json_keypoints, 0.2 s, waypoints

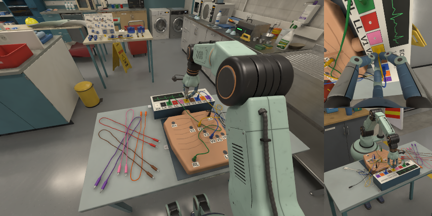R 563 -82 120, -1 0 -100, 71 -71 -1, 1, tips 0 -8 147, 9 6 147, -6 2 146. Base. Head -13 46. Camera 57 192 587, 68 -16 -72, -22 -97 0
{"arm": {"points": [563.4, -82.6, 240.1, 555.4, -74.9, 120.2, 569.9, -89.5, 120.0], "thumb": [0.0, -8.0, 146.7], "index": [9.0, 6.0, 146.8], "middle": [-5.6, 2.3, 145.7]}, "base": [0.0, 0.0, 0.000], "head": [-0.225, 0.799]}

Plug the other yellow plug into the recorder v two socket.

{"arm": {"points": [563.1, -82.6, 242.0, 550.0, -69.8, 122.1, 574.8, -94.8, 121.8], "thumb": [0.0, -19.0, 146.7], "index": [16.0, 9.0, 146.8], "middle": [-15.6, 9.3, 146.7]}, "base": [-0.1, 0.0, 0.000], "head": [-0.223, 0.799]}
